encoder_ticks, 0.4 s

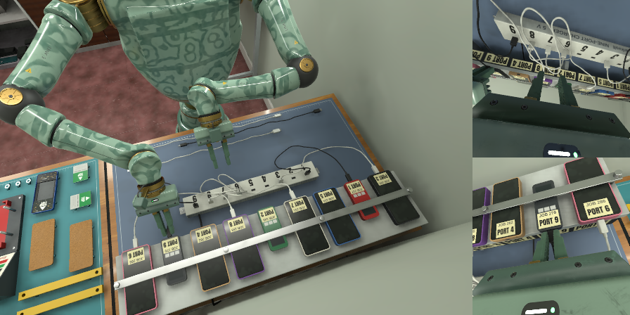R joints 89 37 -114 96 45 -61 -71, 605 -200 129, 71 -1 -70, -1 -100 0, 11. L joints 71 14 -94 112 60 -118 136, 462 1 159, 70 0 -71, 0 100 0, 29. Torso joints 389. Base. Camera 805 -53 832, -45 13 -88, 30 95 -1
3057,2474,751,3143,2560,1352,1235,11,2855,2209,974,3320,2731,707,3598,29,389,0,0,2048

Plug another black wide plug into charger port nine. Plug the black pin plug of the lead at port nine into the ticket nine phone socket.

3055,2473,751,3145,2559,1349,1238,25,2855,2209,974,3320,2730,707,3599,29,389,0,0,2047
